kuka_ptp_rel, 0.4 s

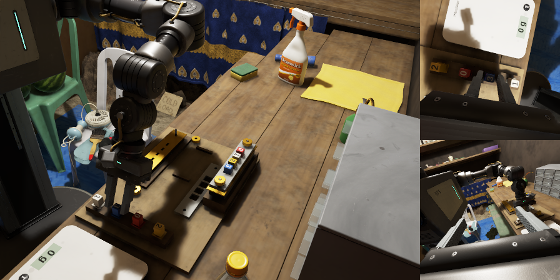R joints 32 61 11 127 -65 51 -98, 364 -262 331, -4 98 -20, 100 3 -2, 110. L joints 90 17 -96 92 -60 0 -91, 557 9 59, 10 -40 -91, -97 -23 0, 32. Torso joints 624. Camera 1031 -273 655, -49 62 -61, 76 65 5

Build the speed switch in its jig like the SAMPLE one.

R: PTP_REL {A1 -0.01, A2 0.00, A3 -0.06, A4 -0.03, A5 -0.01, A6 -0.02, A7 -0.07}
L: PTP_REL {A1 -0.17, A2 -0.09, A3 -0.56, A4 -0.16, A5 0.59, A6 -0.12, A7 -0.13}
L: GRIP(0.0)
